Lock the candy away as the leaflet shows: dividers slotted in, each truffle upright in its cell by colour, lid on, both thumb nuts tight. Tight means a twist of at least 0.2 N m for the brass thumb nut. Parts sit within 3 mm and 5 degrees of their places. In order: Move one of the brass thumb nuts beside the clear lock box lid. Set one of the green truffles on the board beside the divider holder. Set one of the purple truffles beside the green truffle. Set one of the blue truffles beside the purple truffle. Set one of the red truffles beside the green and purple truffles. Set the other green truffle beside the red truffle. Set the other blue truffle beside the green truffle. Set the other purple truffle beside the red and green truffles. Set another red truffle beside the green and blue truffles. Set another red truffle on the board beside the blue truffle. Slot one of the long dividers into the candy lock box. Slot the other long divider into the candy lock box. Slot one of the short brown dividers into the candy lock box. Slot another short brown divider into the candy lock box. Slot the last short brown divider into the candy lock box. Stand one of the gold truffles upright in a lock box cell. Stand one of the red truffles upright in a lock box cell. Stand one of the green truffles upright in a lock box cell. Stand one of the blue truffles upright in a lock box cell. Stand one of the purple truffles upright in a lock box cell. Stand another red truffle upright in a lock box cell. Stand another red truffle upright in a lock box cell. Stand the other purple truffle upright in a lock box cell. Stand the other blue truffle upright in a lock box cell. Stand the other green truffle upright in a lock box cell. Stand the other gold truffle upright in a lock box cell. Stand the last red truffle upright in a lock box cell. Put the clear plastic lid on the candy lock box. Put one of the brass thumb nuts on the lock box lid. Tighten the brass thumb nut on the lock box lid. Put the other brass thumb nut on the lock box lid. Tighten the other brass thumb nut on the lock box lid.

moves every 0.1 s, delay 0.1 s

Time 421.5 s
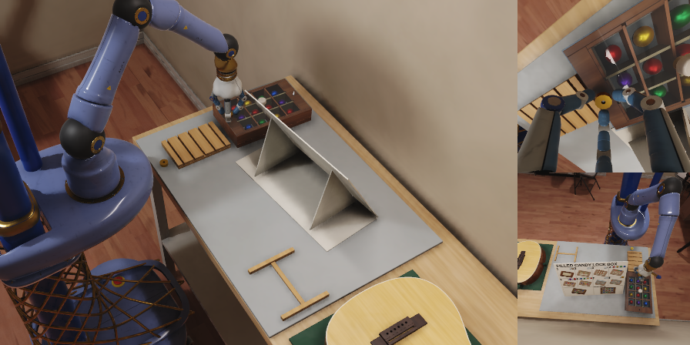C547 R478839628500600500595500469031t500476646i520512647m480512647e425724593

R500500500500449500500
R500500499500448500500
R500500499500449500500
R500499500500449500500
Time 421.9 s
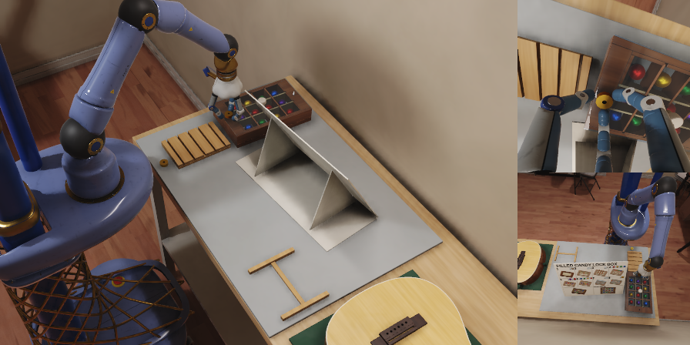C547 R477839628500600500593500537031t500476646i520512647m480512647e428723589

R500499500500449500500
R501500500499449500500
R501500500499449500500
R500500500500449500500
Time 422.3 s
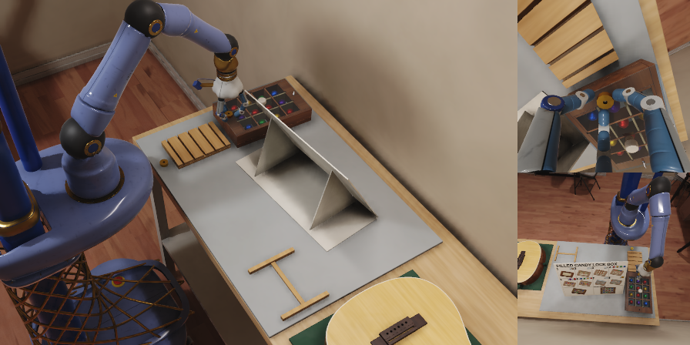C547 R478839628500600500530500595031t500476646i520512647m480512647e433723583

R500500499500449500500
R500500500500449500500
R500500500500449500500
R500500499499449500500
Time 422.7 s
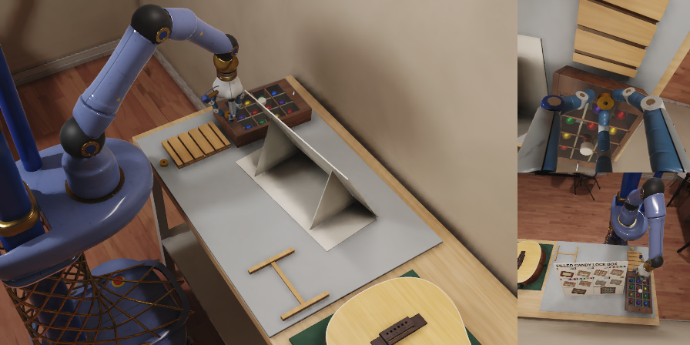C547 R478839628500600501462500592031t500476646i520512647m480512647e437724579

R500500499499449500500
R500500500500449500500
R500500500500449500500
R500500500500449500500
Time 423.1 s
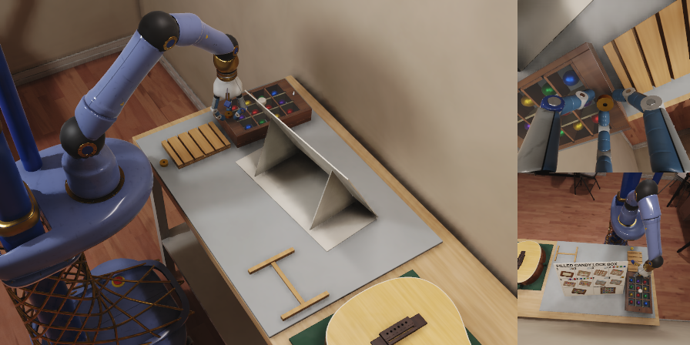C547 R477839628500600500407500538031t500476646i520512647m480512647e441725574

R500500500499449500500
R500500499499449500500
R500500500500452500500
R500500500500470500500
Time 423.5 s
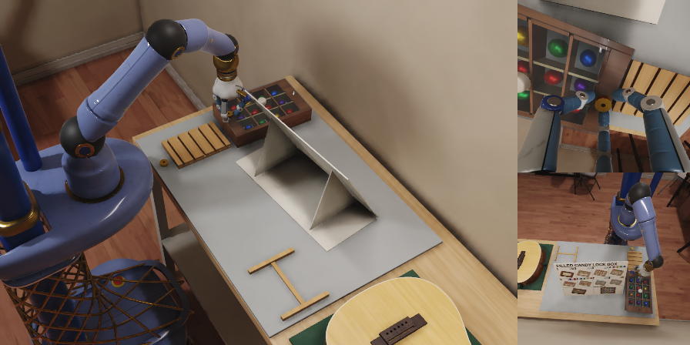C547 R477839628500600500408500462031t500476646i520512647m479512647e446728570

hold
hold
hold
R499499501t500502500i498499500m502498500
R498499502t500505500i496498500m504497500
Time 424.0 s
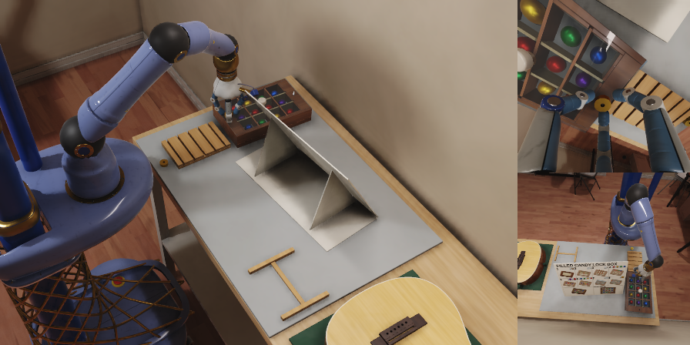C547 R477839628500600500415500447031t500476646i520512647m479512647e448729568

Ri496498500
R500500501500503500500t500505500i496498500m505498500
R500500500500522500500t500499500i496498500m505498500
R499500500501541500500t500499500i496498500m501500500
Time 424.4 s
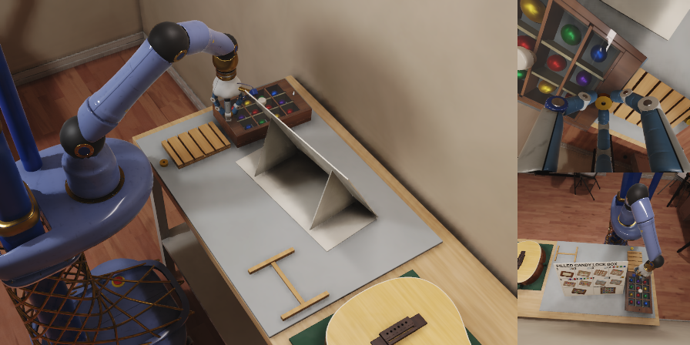C547 R477839628500600500412500452023t500481647i517510647m483510647e447728569

R500500500501550500500t500504499i496498498m504496498
R500500500500551500500t500509496i490495494m510493494
R500500501500551500500t500514494i485492490m516489490
R500499500500551500500t500513494i484491491m516489490
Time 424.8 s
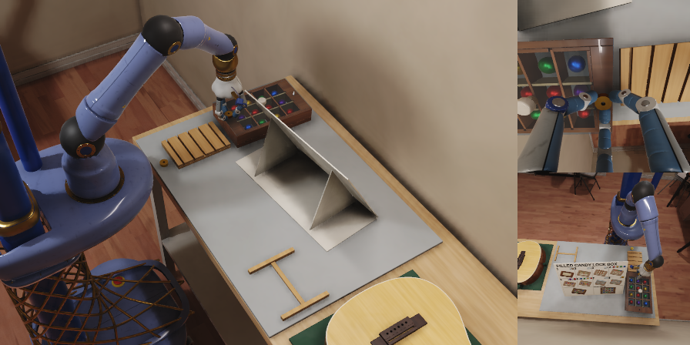C547 R477839628500600500401500516021t500481647i515508646m485511647e443726573

R500499500501552500500
R500499500501551500500i485492492m514488491
R500498500500551500500
R500499500500552500500
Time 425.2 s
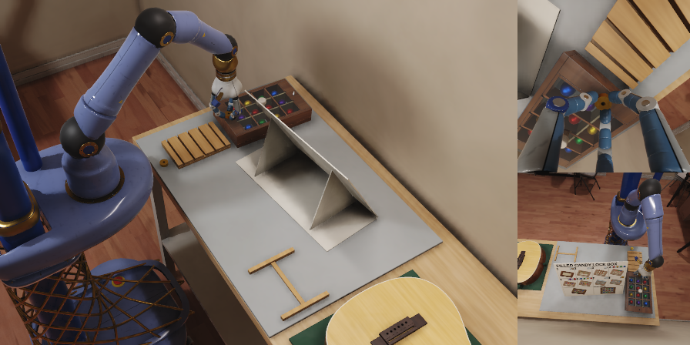C547 R477840628500600501450500587019t500482646i515508646m486511646e438724579

R500499500500552500500
R500498500500551500500
R500499500501551500500
R500499500501552500500
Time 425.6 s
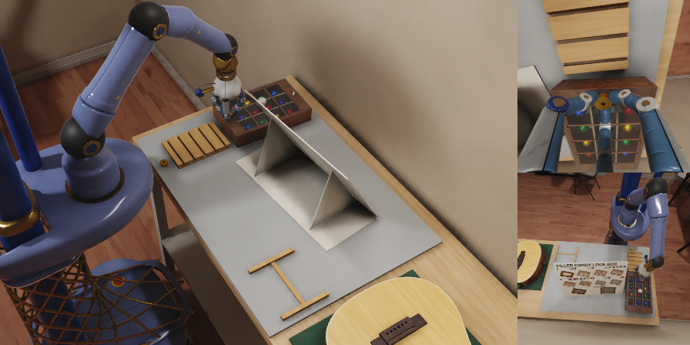C547 R477840629500600500517500599019t500482646i514508646m486511646e434724583

R499498500500551500500
R499499500500550500500
R499499500500551500500
R499498500500551500500
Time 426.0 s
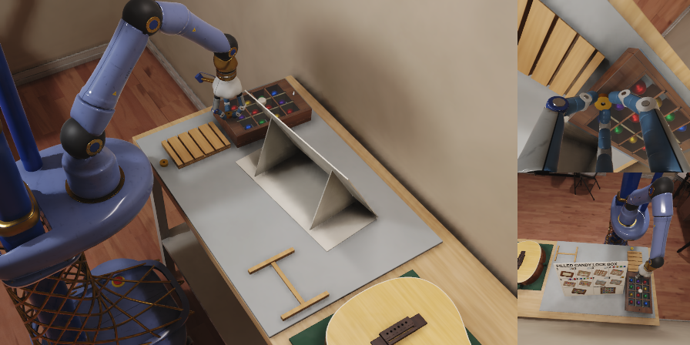C547 R477840629500600500587500548019t500482646i514509646m486511646e429724589

R499499500501551500500
R499499500501551500500
R498499500500551500500
R498499500500551500500e487503514
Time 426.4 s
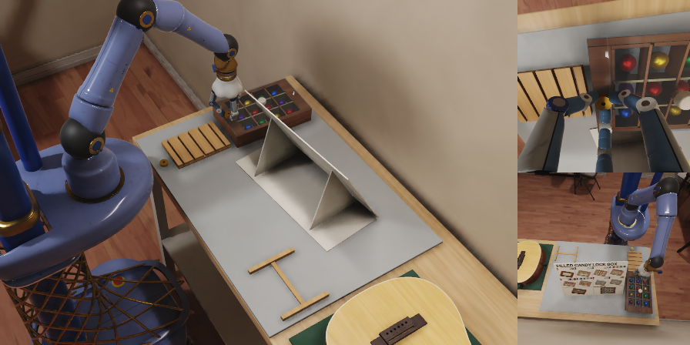C547 R477840628500600500596500472019t500482646i514509646m486511646e425724593

R498499500500552500500
R498499500500551501500
R498499500500551501500
R499499500500551500500
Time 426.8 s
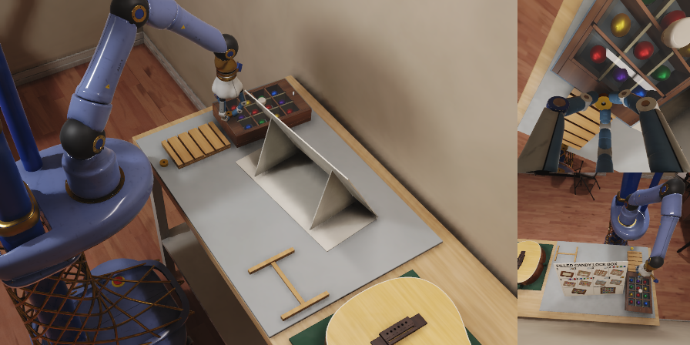C547 R477840628500600500556500417019t500483646i515509646m486511646e421726598

R499499500500551500500
R498499501500551500500
R499499500499552500500
R499499500500548501500
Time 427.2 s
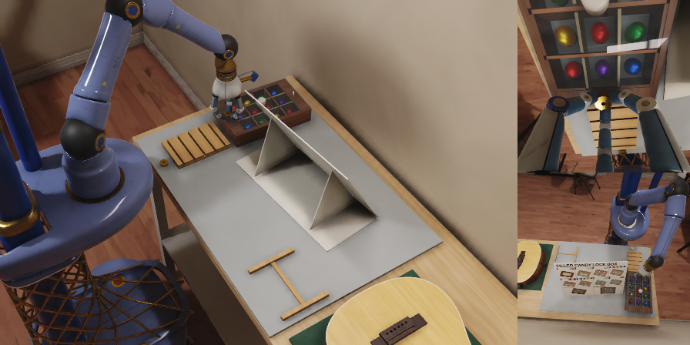C547 R477840628500600501480501402019t500482646i515509646m486511646e416728603

R499499500500529501500
R499499500500509500500
hold
hold
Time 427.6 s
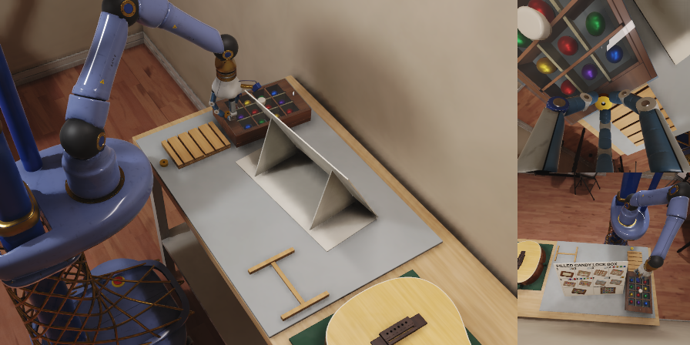C547 R477840628500600501438501421019t500482646i515509646m486511646e414730606

Rt500507497i492495496m507494496
Rt500501500i499500500m501500500
Rt500499500i501500500m499500500
Rt500498500i501501500m498501500
Rt500498499i501501499
Rt500497499i502501499m497501499
Rt500497500i502502500m497501500
Rt500498500i502501500
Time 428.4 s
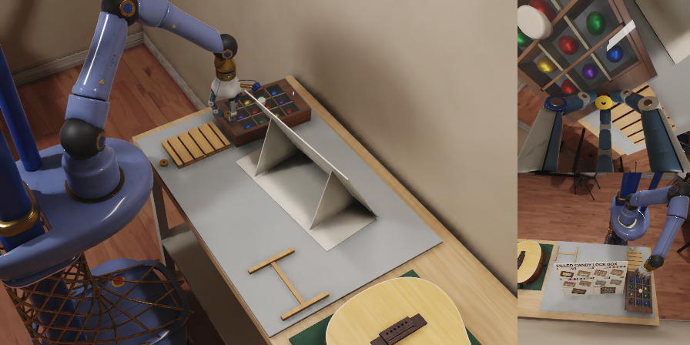C547 R477839628500600501439501421025t500479646i518510646m484512646e414730606

Ri502501500m498500500
Rt500499500m498500500
R500500500500488500500m498499500
R500500500500467500500
R500499500500453500500
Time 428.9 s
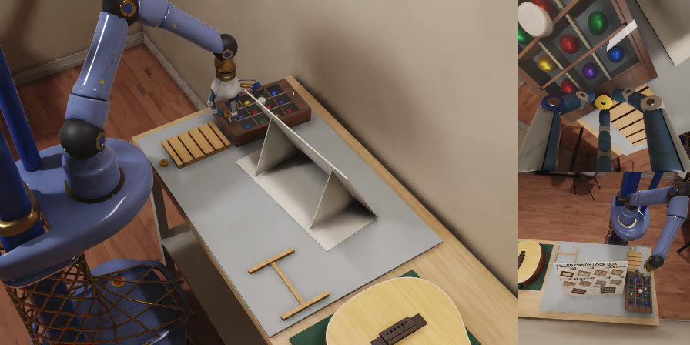C547 R477840628500600500445501416030t500477646i520511646m480513646e414729605

R501499500500449499500
R501499500500449499500
R500500499500449500500
R500500500500449500500
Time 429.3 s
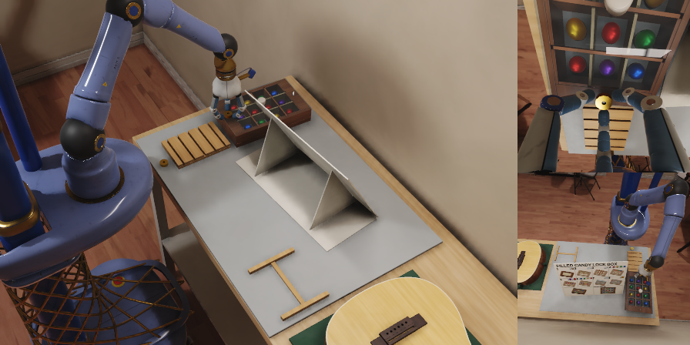C547 R477839629500600500517500401031t500477646i520511646m480512646e418727600

R500499500500450500500
R500499500500449500500
R501500499500449500500
R500500499500449500500
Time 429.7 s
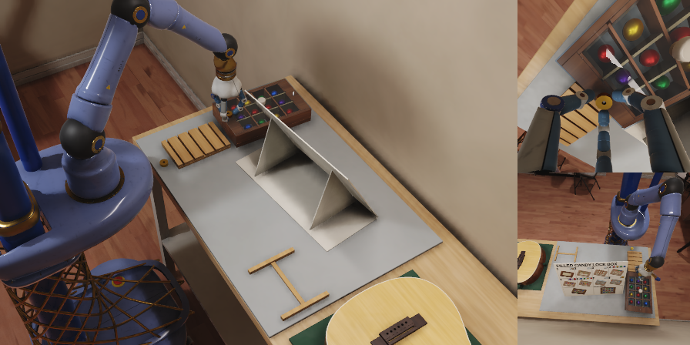C547 R477839629500600500582500443031t500477646i520511646m480512646e423725595

R500500500500448500500
R500500500500449500500
R500499500500449500500
R500499500500449500500
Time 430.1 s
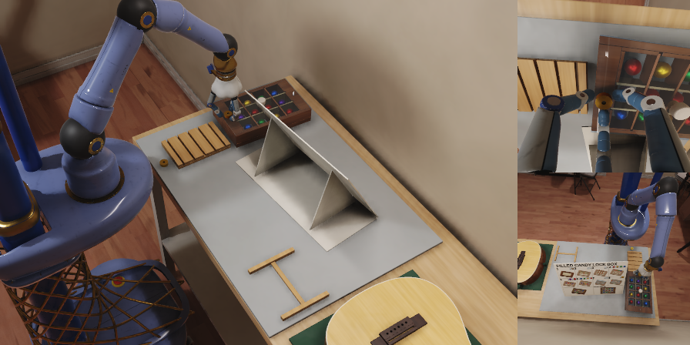C547 R477840628500600500596500528031t500477646i520511646m480512646e428723589

R500500500500449500500
R501500499500449500500
R500500499499449500500
R500500500499449500500
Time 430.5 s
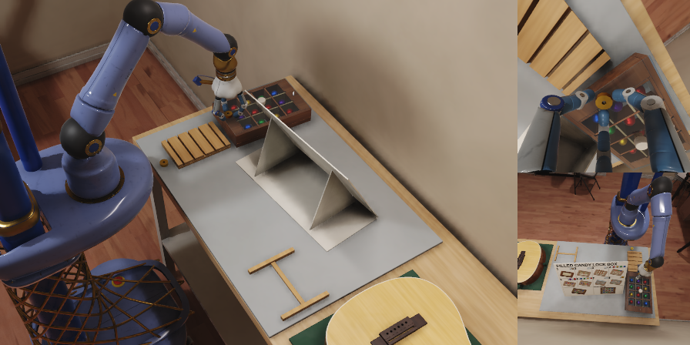C547 R477840629500600501556499583031t500477646i520511646m480512646e432723585

R500500500500449500500
R501500499500449500500
R500500500500449500500
R500500500499449500500
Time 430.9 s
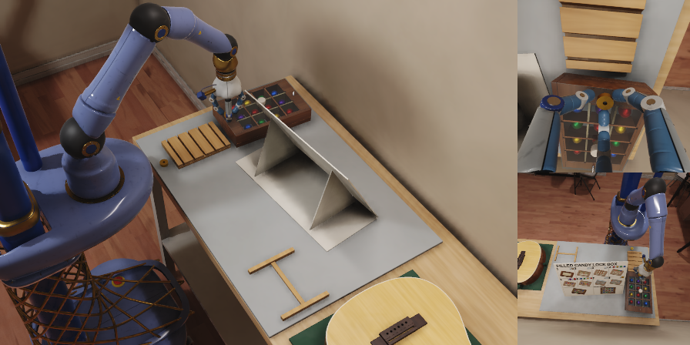C547 R477840628500600500471500596031t500477646i520511646m480512646e437724579

R500500500499449500500
R500500500500449500500
R500499500500449500500
R500500499500449500500
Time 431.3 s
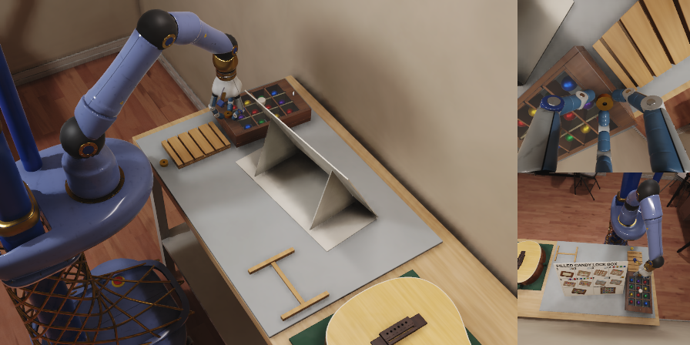C547 R477840629500600500417500555031t500477646i520511646m480512646e441725575

R500500499500449500500
R500500499499449500500
R500500500499449500500
R501500500500461500500
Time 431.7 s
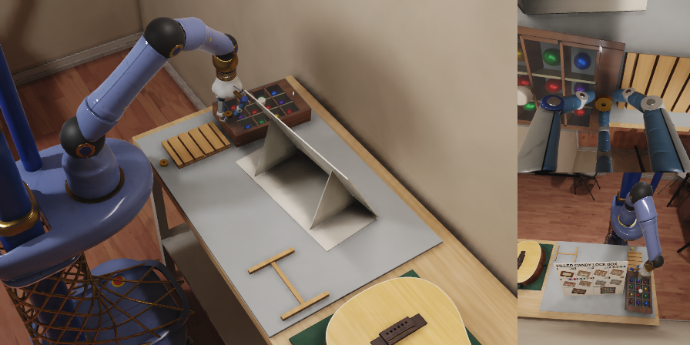C547 R477839628500600500404500470031t500477646i520511646m480512646e447728569

R501500500500481500500
hold
hold
hold
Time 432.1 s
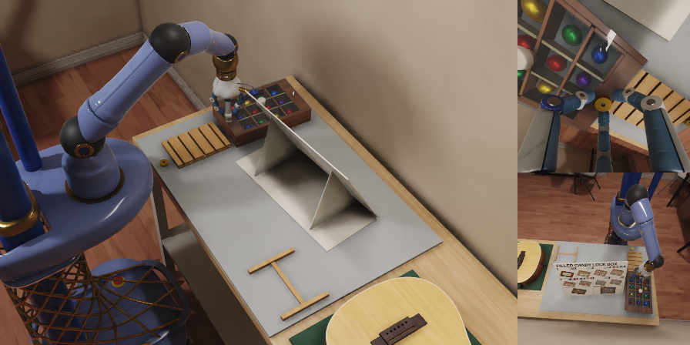C547 R477840629500600500416500446031t500477646i520511646m480512646e448729568

R499499500t500504500i497498500m503498500
R498500502
R498500502m503498500
R499500500500504500500t500504500i496498500m504498500
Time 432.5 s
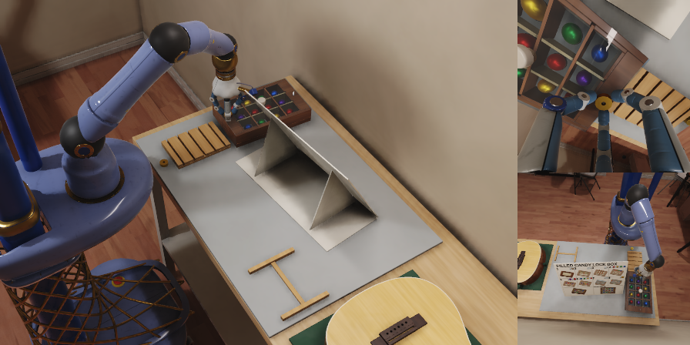C547 R476840629500600500416500446025t500480646i518510646m482510646e448729569

R500499499501521500500m504498500
R500500500501539500500t500499500i496498500
R499500501500547500500t500503499i495498498m505496498
R500499501500548500500t500512494i484492491m514490491
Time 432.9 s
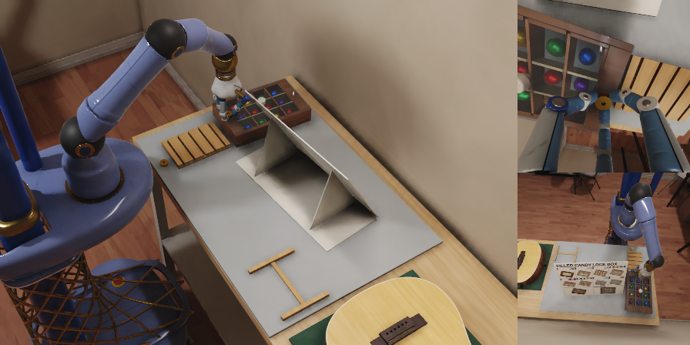C547 R476840629500600500401500484023t500480647i517508647m484511647e446728570

R500499500500548500500t500521490i475487484m523485484
R500499500501549500500t500522488i474485481m524484482
R500499500501549500500i475485483
R500499500500548500500m523483483
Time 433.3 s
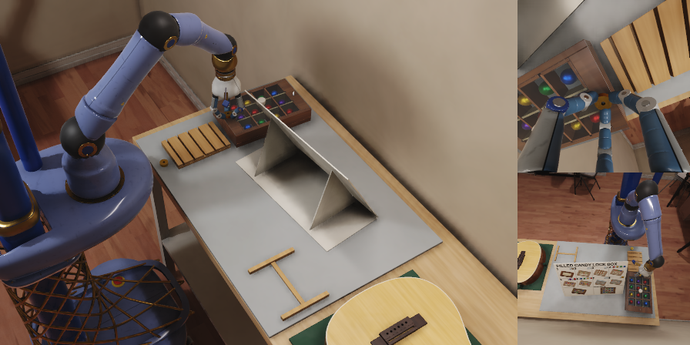C547 R476840629500600501417500556018t500482646i514508646m487511645e441726575

R500498500500548500500
R500498500500548500500i476485483m522483483
R499499500500548500500
R499498500501548500500
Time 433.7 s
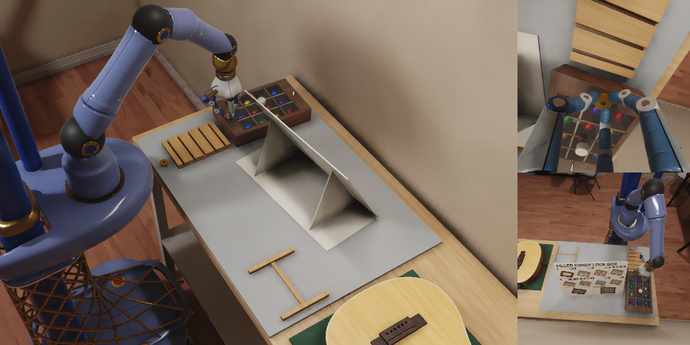C547 R477840629500600500486500599018t500482646i514508646m487511645e436724581

R499498500501548500500
R499498500500548500500
R499498500500548500500
R499498500501546500500e488499512
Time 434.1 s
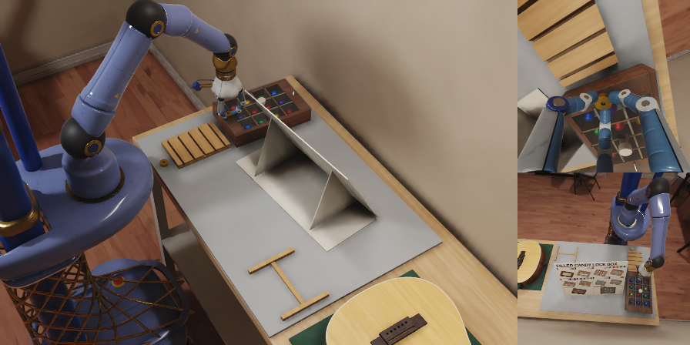C547 R477840629500600500557500582018t500482646i514508646m487511645e432724585

R499498500501535500500
R499498500500523500500
R499498500500517500500
R499498500500516500500m522482483
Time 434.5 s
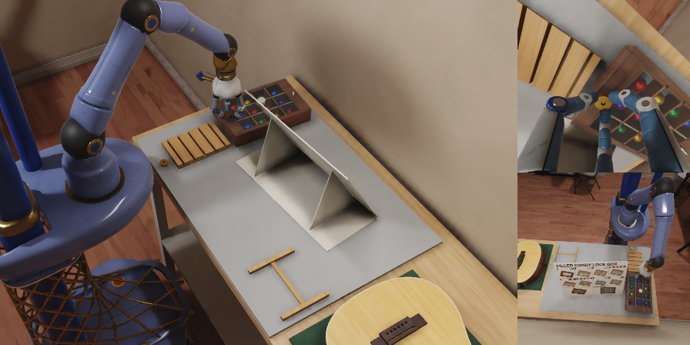C547 R477840629500600500586500552018t500482646i514508646m487511645e429724589

R499498500500516500500
R499498500500517500500
R499498500500517500500
R499498499500516500500
